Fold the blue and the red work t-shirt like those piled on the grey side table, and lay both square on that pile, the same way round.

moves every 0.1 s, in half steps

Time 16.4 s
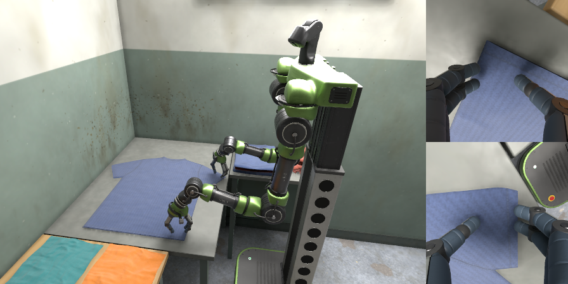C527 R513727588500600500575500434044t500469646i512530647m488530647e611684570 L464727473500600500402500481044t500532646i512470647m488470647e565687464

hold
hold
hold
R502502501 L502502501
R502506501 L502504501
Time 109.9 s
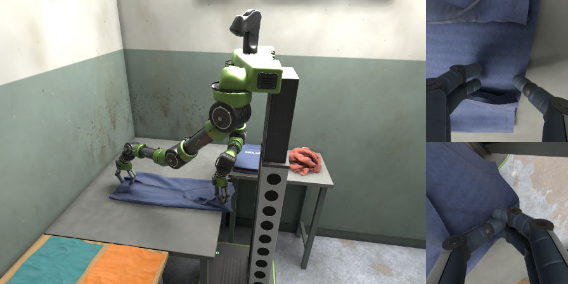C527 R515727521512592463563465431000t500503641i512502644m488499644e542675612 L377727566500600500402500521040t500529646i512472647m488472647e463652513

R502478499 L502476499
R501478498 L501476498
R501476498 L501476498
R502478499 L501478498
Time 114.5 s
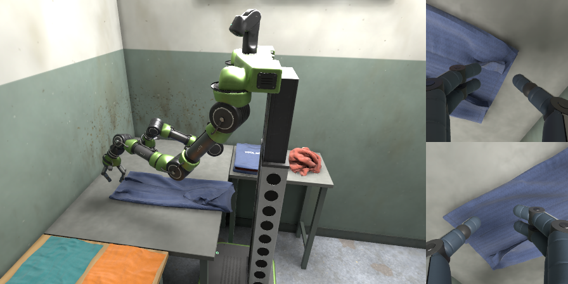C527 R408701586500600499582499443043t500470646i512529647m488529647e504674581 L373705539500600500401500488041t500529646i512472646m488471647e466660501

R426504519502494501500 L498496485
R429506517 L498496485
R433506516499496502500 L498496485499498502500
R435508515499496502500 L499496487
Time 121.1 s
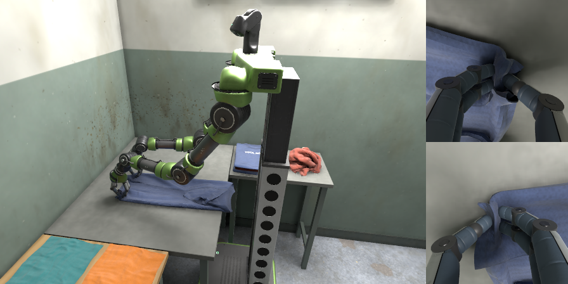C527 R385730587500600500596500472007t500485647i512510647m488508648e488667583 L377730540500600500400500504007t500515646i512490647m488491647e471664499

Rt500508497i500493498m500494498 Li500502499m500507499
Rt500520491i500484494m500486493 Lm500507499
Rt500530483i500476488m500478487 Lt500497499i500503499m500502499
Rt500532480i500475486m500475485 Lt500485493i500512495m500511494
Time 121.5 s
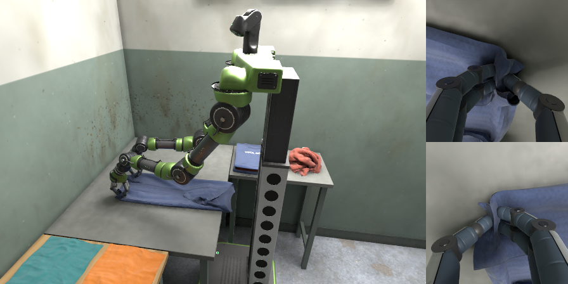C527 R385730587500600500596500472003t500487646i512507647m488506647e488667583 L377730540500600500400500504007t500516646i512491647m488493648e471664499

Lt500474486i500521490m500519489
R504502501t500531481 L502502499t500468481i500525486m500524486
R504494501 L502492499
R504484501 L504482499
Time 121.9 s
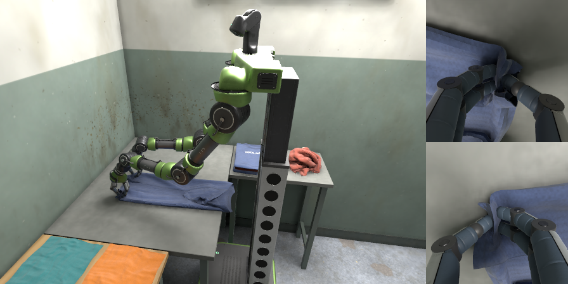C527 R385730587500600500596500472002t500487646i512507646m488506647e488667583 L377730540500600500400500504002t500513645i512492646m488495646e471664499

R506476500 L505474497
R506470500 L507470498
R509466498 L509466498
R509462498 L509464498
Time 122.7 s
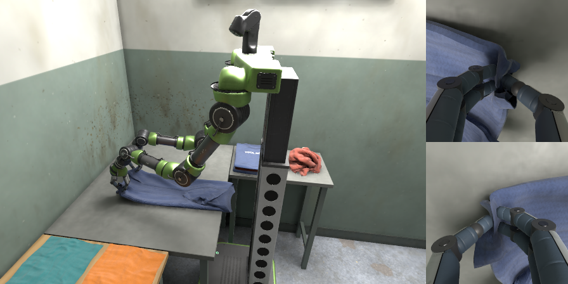C527 R387719587500600500596500472002t500487646i512507646m488506647e490668583 L379719540500600500400500504002t500513645i512493646m488495646e473665498

R518446497 L518444497
R519444497 L519444497499500502500
R522442496501500502500 L522442496
R524440496501500504500 L524442496499500504500
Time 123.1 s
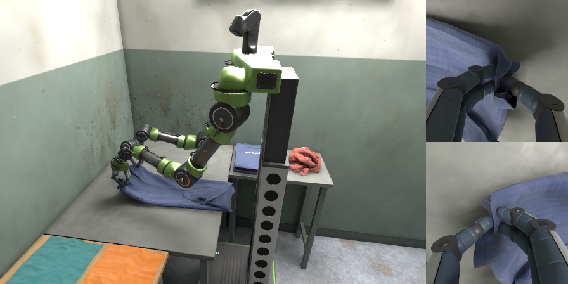C527 R390710587499600500596501472002t500487646i512507646m488506647e492669583 L382710539499600500400499504002t500513645i512493646m488495646e475667497

R528440496500500506500 L526440495500500506500
R530440496500500508500 L528442496500500508500
R531444494502500509500 L531442494502500509500
R531444494502500509500 L531444494502500509500
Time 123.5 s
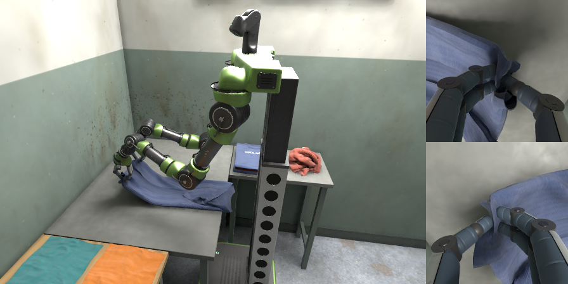C527 R394701586495600500596505472002t500487646i512507646m488506646e496671583 L386701538495600501400495504002t500513645i512493646m488495646e479669496

R531448494502500509500 L531448494502500509500
R530450496502500509500 L531452494501500511500
R528456496502500509500 L528454496501500511500
R526460497502500509500m500476487 L528460496502500509500i500524487
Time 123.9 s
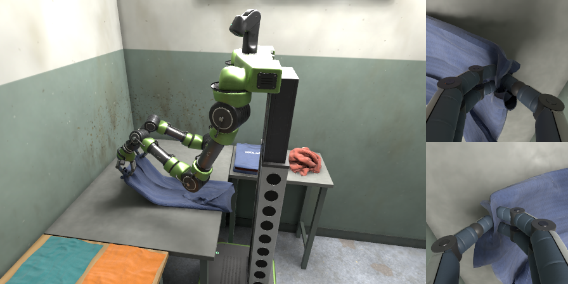C527 R398694586490599501596510472002t500487646i512507646m488506646e500673582 L390694538490599502401489504002t500513645i512493646m488495646e483671495

R524464496502500509500 L524464496502500509500
R519470497 L519470497
R515480498501500504500 L513480497
hold
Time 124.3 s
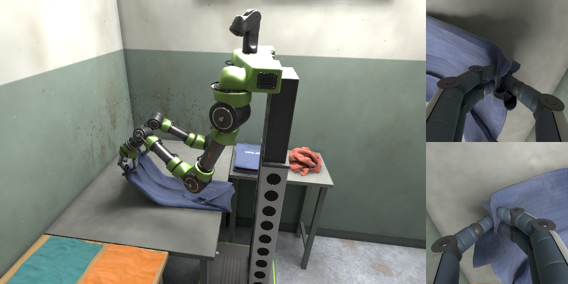C527 R401690585487599502595513472002t500487646i512507646m488506646e503674582 L393690537487599502401486504002t500513645i512493646m488495646e485672494

hold
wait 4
R502496499 L502498499
hold
hold
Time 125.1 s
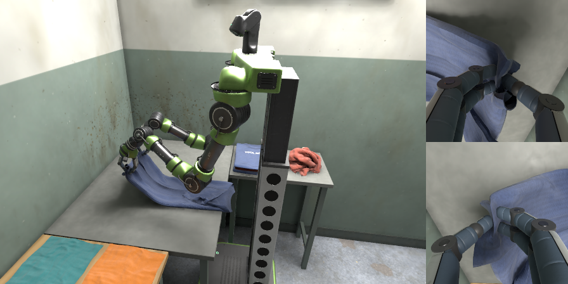C527 R401689585486599502595514472002t500487646i512507646m488506646e503674582 L393689537487599502401486504002t500513645i512493646m488495646e485672494

hold
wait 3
B497500500
B489500500
B477500500
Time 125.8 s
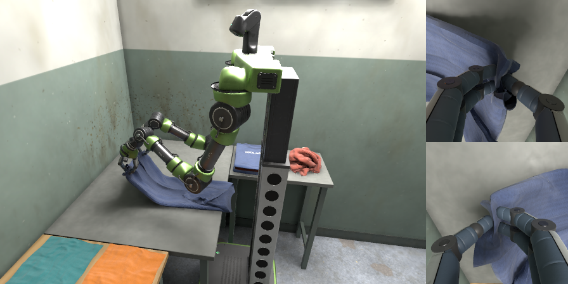C527 R402690585487599502595513472002t500487646i512507646m488506646e505674582 L394690537487599502401487504002t500513645i512493646m488495646e487672493

B466500500
B457500500
B449500499
B441500499
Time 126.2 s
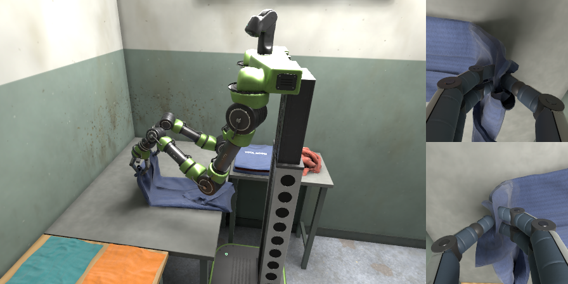C527 R420689582486599502595514472002t500487646i512507646m488506646e522674579 L412689534487599502401486504002t500513645i512493646m488495646e504672491

B436500500
B433500500
B432500500
B431500499
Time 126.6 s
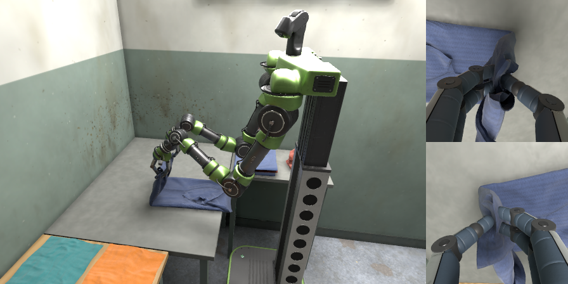C527 R447689578486599502595514472002t500487646i512507646m488506646e549674574 L440689530487599502401487504002t500513645i512493646m488495646e532672486

B433500499
B436500499
B441500500
B448500500
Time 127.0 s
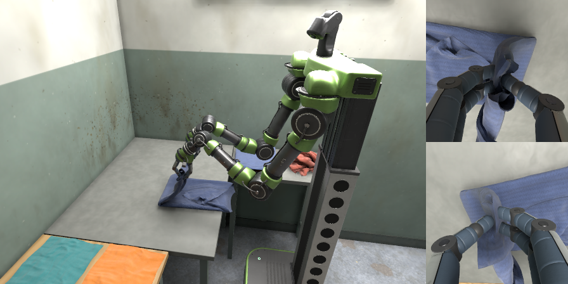C527 R475689574486599502595514472002t500487646i512507646m488506646e576674570 L467689526486599502401486504002t500513645i512493646m488495646e558672482

B457500500
B466500500
B475500500
B486500500
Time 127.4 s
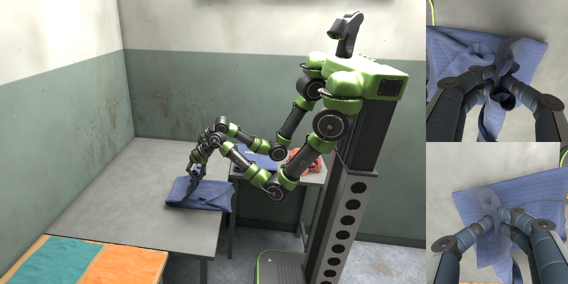C527 R490689571486599502595514472002t500487646i512507646m488506646e591674568 L482689523486599502401486504002t500513645i512493646m488495646e573672479

hold
hold
hold
hold
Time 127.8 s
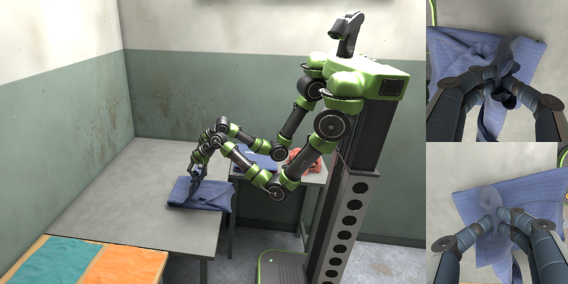C527 R490690571487599502595513472002t500487646i512507646m488506646e592674567 L482690523487599502401487504002t500513645i512493646m488495646e575672479

hold
hold
hold
hold
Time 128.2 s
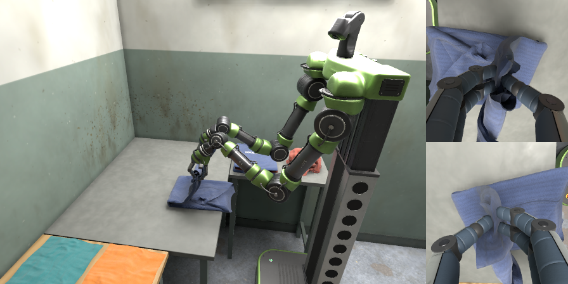C527 R491689571486599502595514472002t500487646i512507646m488506646e593674567 L483689523486599502401486504002t500513645i512493646m488495646e575672479

hold
hold
hold
hold
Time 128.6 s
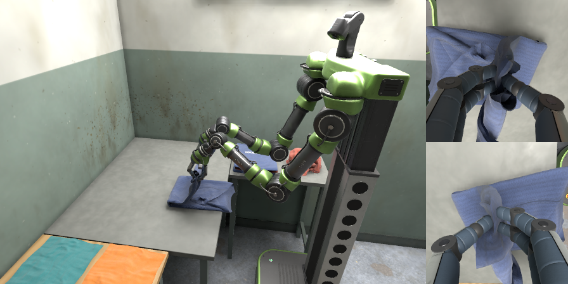C527 R490689571486599502595514472002t500487646i512507646m488506646e593674567 L483689523487599502401487504002t500513645i512493646m488495646e575672479

hold
hold
R507502498501500504500 L507502498501500504500
R513504497502500509500 L511504497502500509500
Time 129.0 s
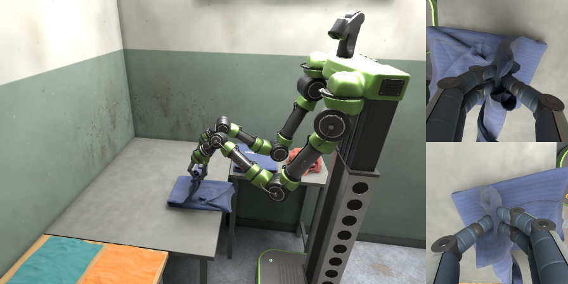C527 R491689571486599502595514472002t500487646i512507646m488506646e593674567 L483689523486599502401486504002t500513645i512493646m488495646e575672479

R519508497501500511500 L520508495501500511500
R524510496503500513500 L524510494502500515500
R526512495501500517500 L526512495501498517500
R529516494503500519500 L529516494503498519500
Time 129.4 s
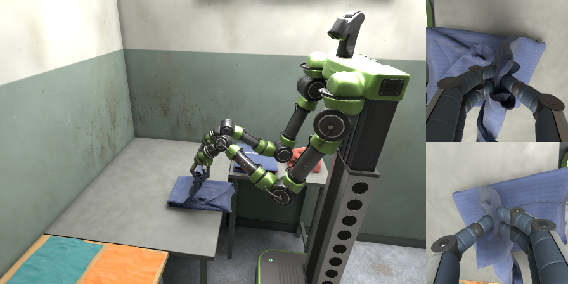C527 R493691571480598503594520472002t500487646i512506646m488506646e600676567 L486691522479598503402479504002t500513645i512493646m488495646e581674476

R531518494502500521500 L529518494503498519500
R533520495504500522500 L533520493504500522500t500470483
R535520493504500522500 L535520493504500524500
R535522493504498524500 L536522491504500524500
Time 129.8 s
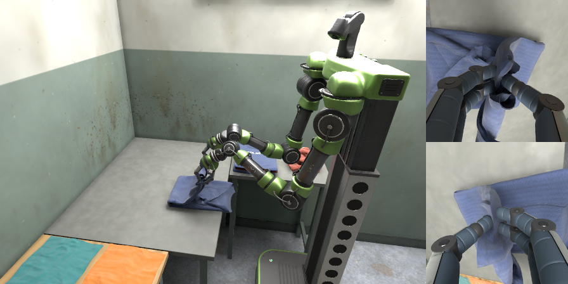C527 R498694570469595505591531473002t500487646i512506646m488506646e611679568 L490694521469595505405468503002t500513645i512493646m488495646e590677471

R536524491503498526500 L538524492503500526500
R537528494505498526500 L538526492503500526500
R537530494505500526500 L538530492503500526500
R537532494505500526500i500477488 L535530493505500526500
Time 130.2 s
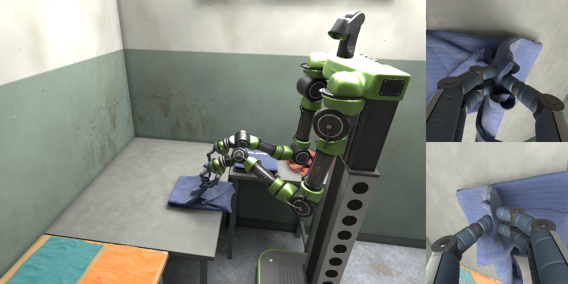C527 R503698569456590507586544474002t500487646i512506646m488506646e625679569 L495698520456590507410456502002t500513645i512493646m488495646e600679464

R535532493503500526500 L533532493505500526500
R533532493503500526500 L533532493505500526500
R531534494503500526500 L531534492503500526500
R531536494503500526500 L531536492503500526500
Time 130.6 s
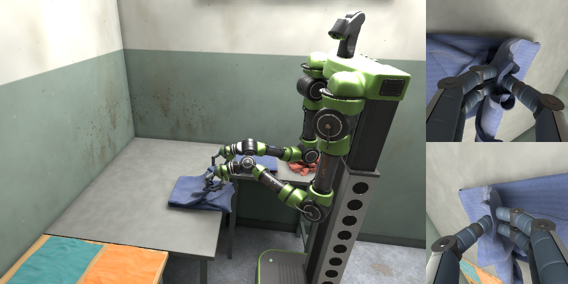C527 R507703568444583509579556475002t500487646i512506646m488506646e637678570 L500703519444582509417444501002t500514645i512494646m488495646e609679457

R529536494504500524500 L529536494504500524500
R529536494504498524500 L529536494504500524500
R526536495504500522500 L526536495504500522500i500523488
R526536495504500522500 L524536494504500522500
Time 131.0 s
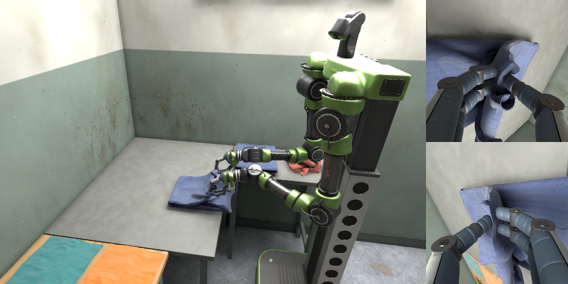C527 R511709567434575511571566476002t500487646i512506646m488505646e645677572 L503709518434575510425434499002t500514645i512494645m488495646e614679451

R524536496503500519500 L524536494503500519500
R522534496503498519500 L523534494503500519500
R520532495503498519500 L520534495501500517500t500470482
R518532495503498518500 L518532497501500517500
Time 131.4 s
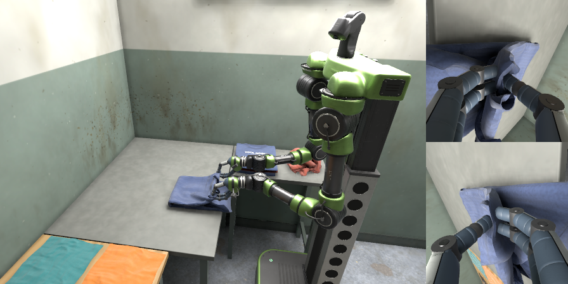C527 R514714567427567512564573477002t500487646i512505646m488505646e650676574 L507714517427567511432427498002t500514645i512494645m488495646e617678448

R516530496502500515500 L516530496502500515500
R514526496502500515500 L514528496503500513500
R511524497501500513500 L513526497503502511500
R511522497501500511500 L511524497501500511500
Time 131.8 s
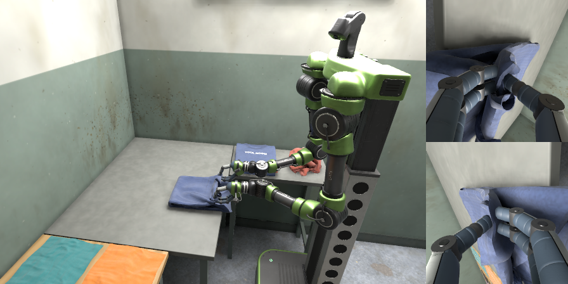C527 R516719566422561513558578478002t500487646i512505646m488505646e651675575 L508719517422561512438422497002t500514645i512494645m488495646e617678447

R509520496501500511500m500477487 L509520496501500511500
R507516498 L509516498502500509500
R505510497500498506500
R502504499 L504506499
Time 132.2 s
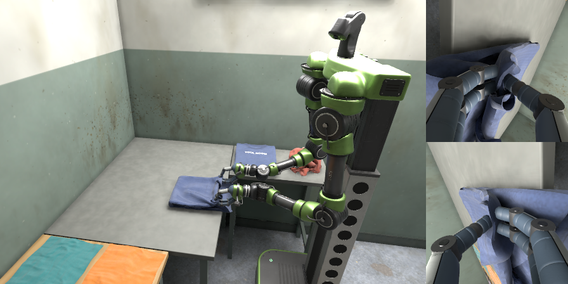C527 R517721566419558513555581479002t500487646i512505646m488505646e651675575 L510721517419558513442419497002t500514645i512495645m488495646e617678446

hold
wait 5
Ri500479489m500478488 Lt500470483i500521489m500522488
Rt500522488i500488493m500487493 Lt500479489i500513493m500513493
R502500501500502500500t500505497i500503499m500503499 Lt500495497i500497499m500497499
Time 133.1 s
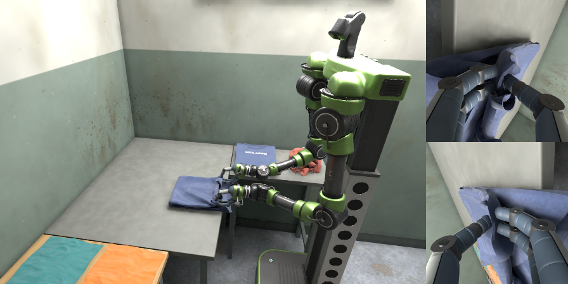C527 R518722566419557512554581479002t500487646i512506645m488505646e651675575 L510722517419557513442419497002t500514645i512494645m488495646e617678446

Rt500494500i500513501m500513501 Lt500505500i500487501m500487501
Rt500492500i500514501m500514501 Lt500507501i500486502m500486501
Rt500491500i500512501m500513500 Lt500509502i500488502m500487501
Rt500496500i500505500m500506500 Lt500504501i500495501m500494501
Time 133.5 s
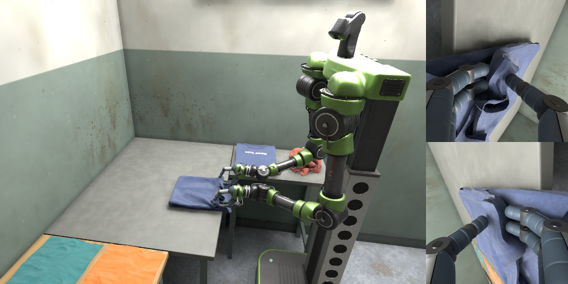C527 R518722566419557513554581479024t500479645i512520646m488520646e651675575 L510722517419557513442419497023t500520646i512480647m488480647e617678446

Ri500501500m500501500 Li500499500m500499500
Rt500501500i500499500
Lt500499500
R502500499m500499500 L502500499i500501500
hold
R504502499 L504502499
L504502499
R506502500 L506502500
L506502500
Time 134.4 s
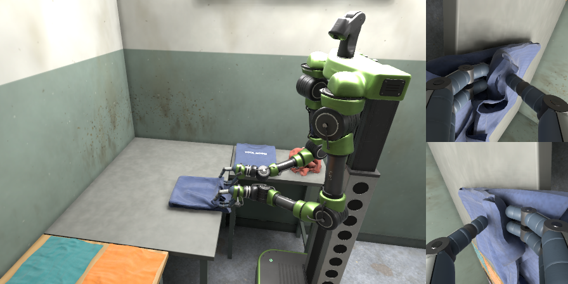C527 R518722566419557513554581479023t500480645i512519646m488519646e651675576 L510722516419557513442419497022t500520646i512481647m488480647e617678446

R506502500 L506502500
R507502498 L507502498
R509502498 L507502498
R511502497 L511502499
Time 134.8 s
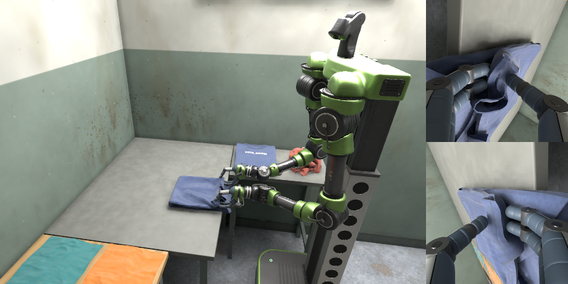C527 R519723566419557513554581479023t500480645i512519646m488519646e652675576 L511723516419557513442419497022t500520646i512481647m488480647e617678446

R515504498501500502500 L513502497499500502500
R519504497 L519504497501500504500
R522506496501500504500 L521504498
R526506497500500506500 L526506497500500506500
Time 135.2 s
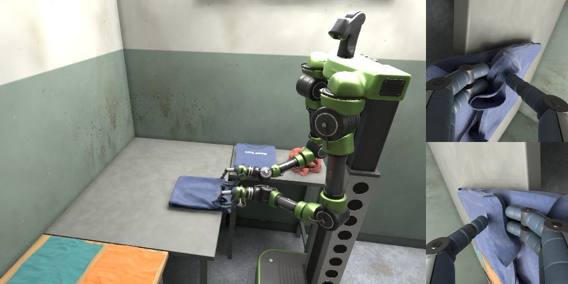C527 R521723565418556513553582479023t500480645i512519646m488519646e653675577 L513723516418556513443418496022t500520646i512481647m488480647e617677444

R528506496500500506500 L528506496500500506500
R530506496502500507500 L531506494500500506500
R533506495502500507500 L531506494502500507500
R533506495502500509500 L533506495502500507500
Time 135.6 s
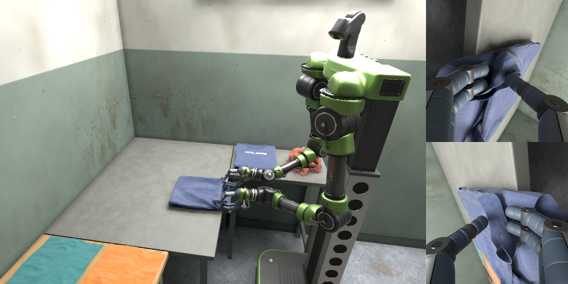C527 R526725565417553514550584480023t500480645i512519646m488519646e655674579 L518724515416553513446416496022t500520646i512481647m488480647e618677442

R531504494 L530506496502500509500
R528504496500500506500 L530506496
R528506496500500506500 L528506496500500506500
R528506497500500506500 L528506496
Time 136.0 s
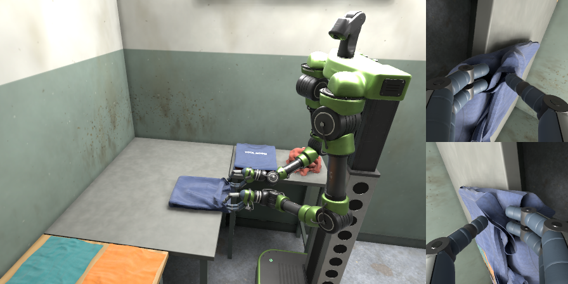C527 R530725564415550514547586480023t500480645i512519646m488519646e657673582 L522725515414550513449414496022t500520646i512481647m488480647e617677440

R528506496 L528504496500500506500
R526504495501500504500 L528504496
R526504495501500504500 L526504497500500506500
R526504497501500504500 L526504497501500504500
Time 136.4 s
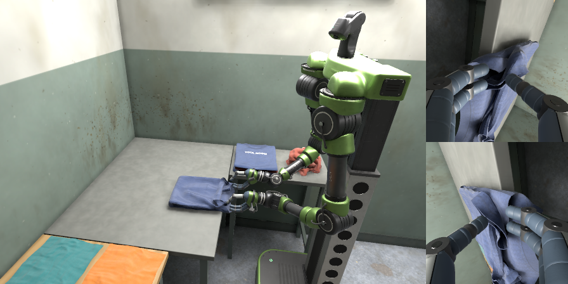C527 R534726563413548514545587480023t500480645i512519646m488519646e657672585 L526726514413547513452413495022t500520646i512481647m488480647e617676438

R526504497500500506500 L526504497501500504500
R526504497 L526504495501500504500
R526504497501500504500 L526504495501500504500
R526504497501500504500 L524504494501500504500
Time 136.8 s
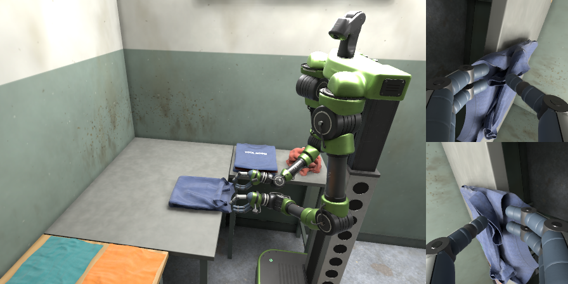C527 R538727563412545514543588480023t500480645i512519646m488519646e658671588 L530727513412545514454411495022t500520646i512481647m488480647e615676436

R526504497501500504500 L524504496501500504500
R524504496501500504500 L524504496501500504500
R524504496501500504500 L524504496501500504500
R524504496501500504500 L524504496501500504500
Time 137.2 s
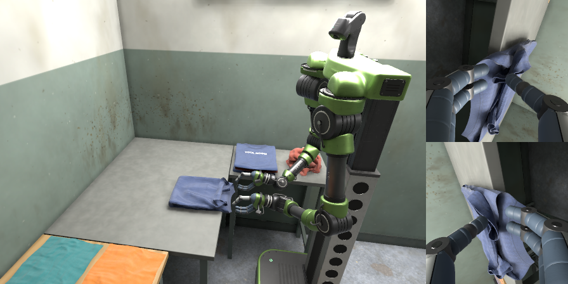C527 R542727562411543514540589481023t500480645i512519646m488519646e657670591 L534727513411543514456410495022t500520646i512481647m488480647e614676435

R524502496501500504500 L522504496501500504500
R522502496 L522502496
R520502495501500504500 L519502497
L515500498499500502500
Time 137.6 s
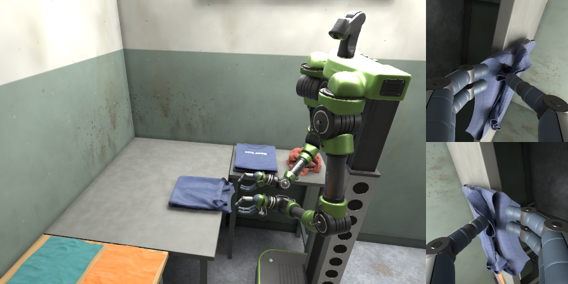C527 R545728562410541514539590481023t500480645i512519646m488519646e656670595 L537728512410541514458410494022t500520646i512481647m488480647e612676434

R509500498
L504500499
hold
hold
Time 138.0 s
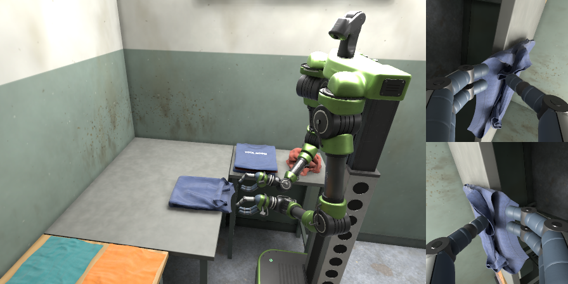C527 R546728562410540514538591481023t500480645i512519646m488519646e655670596 L538728512410541514458409495022t500520646i512481647m488480647e612676434

R496490499498500493500t500494500i500506500m500506500 L498490501502500494500t500505500i500495500m500496500
R492478500495500488500t500486500i500514500m500514500 L493478502501500488500t500513500i500487500m500488500
R490468499493500481500t500482500i500518500m500518500 L489468503503500482500t500518500i500482500m500482500
R488462499493500479500 L489462503502500478500
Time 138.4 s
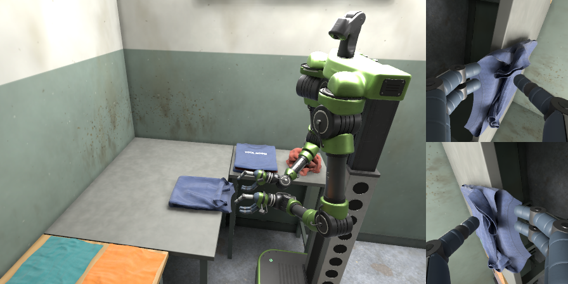C527 R545725562413547514543588479051t500465645i512533646m488533647e658669596 L537725512413546514452412494048t500534646i512468647m488468647e613675432

R485460500492500477500 L487460503503500476500
R484458500492500477500 L486458504501500475500
R484458500491500474500 L484458506501500473500
R482456499491498474500 L481456507501500473500
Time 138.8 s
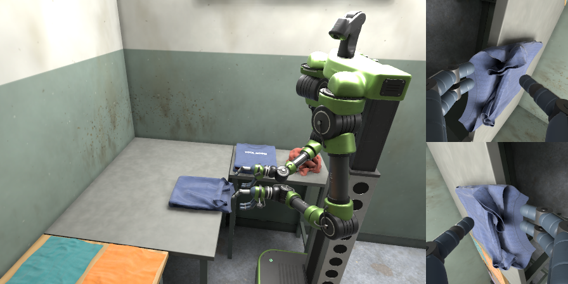C527 R543719562420558511555580475060t500461645i512538646m488538646e663667595 L535719513420558514441420493059t500538646i512463647m488462647e616674429

R480456498489498472500 L481456509502500471500
R478456498489498472500 L479458509502502469500
R476458497490500470500 L477460508503502468500
R474462497490500470500 L474462509501502467500
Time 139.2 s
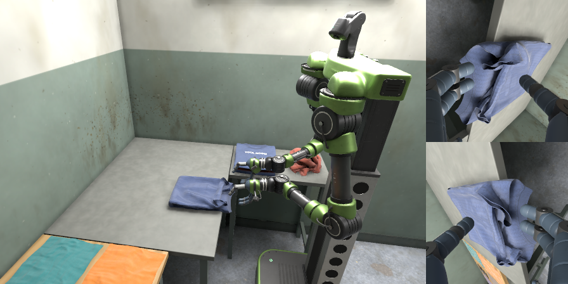C527 R540713561430571507566569471060t500461645i512538646m488538646e666667590 L532713514431571515428431493059t500538646i512463647m488462647e620674430

R472466496490498468500 L474466511501502467500
R470470496488498468500 L472470511501502467500
R468476495489496466500 L472478511500502465500
R466482497489496466500 L470484512500502465500
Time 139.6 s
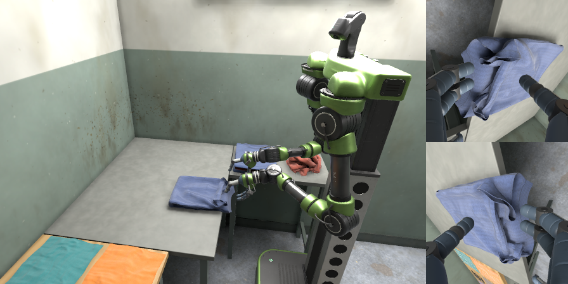C527 R535709561443582502577554467060t500461645i512538646m488538646e663670582 L528709516445582515416446494059t500539646i512463647m488462647e621675436

R464490496489496464500 L467490516501504461500
R462496495488494461500 L462494518501504459500
R457498492487494457500 L457496521500506456500
R453500491486492454500 L452500524498506454500
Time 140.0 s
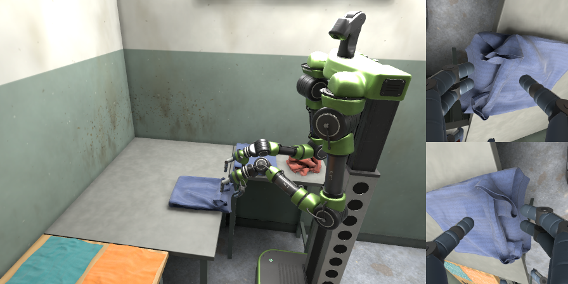C527 R529709560462592496587535466060t500461645i512538646m488538646e652675574 L522709519465592516406466495059t500539646i512463647m488462647e617678447

R447502489486490453500 L447502527500508450500
R444502491485490450500 L444502528500508450500
R444504491484490452500 L444504528501510451500
R446504491484490454500 L447504527501510452500
